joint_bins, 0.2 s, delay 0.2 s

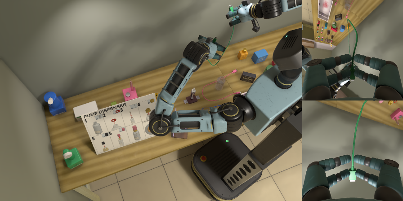R joints 147 40 -101 122 97 -80 -12, 434 -85 563, 71 5 -71, -7 100 0, 4, tips 19 -10 109, 19 10 109, -19 13 110, -19 -13 110. L joints 75 60 -25 129 -64 82 95, 349 104 567, 26 -74 -62, 94 33 0, 3, tips 19 10 109, 19 -10 109, -19 -11 109, -19 11 109. Torso joints 813. Base. Camera -114 710 1472, 39 -24 -89, -57 -82 -3

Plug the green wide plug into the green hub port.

128 128 128 128 128 128 128 8 128 128 128 128 128 128 128 128 128 128 128 128 128 128 128 128 128 128 128 7 128 128 128 128 128 128 128 128 128 128 128 128 128 129 130 129
